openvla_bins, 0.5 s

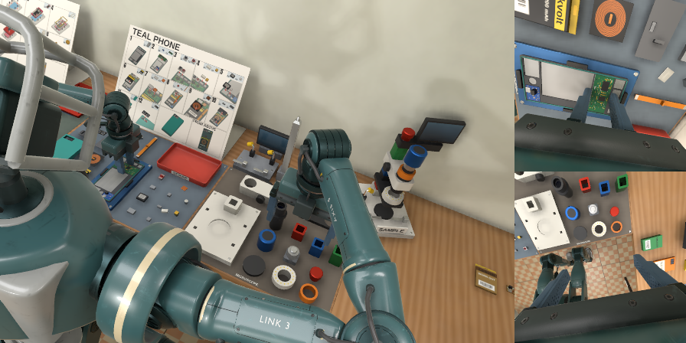R 83 107 790, -14 69 71, 91 38 -19, 110. L -382 -19 1164, -12 70 70, 40 -61 68, 32. Base. Camera 1675, 14 -69 -71

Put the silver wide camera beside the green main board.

128 128 128 128 128 128 255 129 124 125 127 127 128 76 128 128 128
